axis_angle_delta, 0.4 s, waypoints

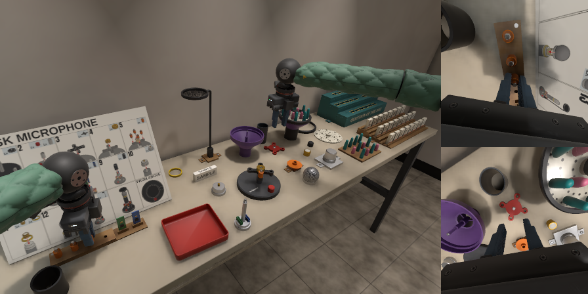R 897 -253 124, 0 0 -100, 6 -100 0, 33. L 612 435 31, 0 0 -100, 100 -7 0, 14. Camera 104 273 587, 80 -28 -54, -31 -95 4

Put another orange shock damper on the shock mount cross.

left position: 0.5 -2.5 6.1; rotation: -0.24 -0.10 -0.97 0.5; gripper: 0.0
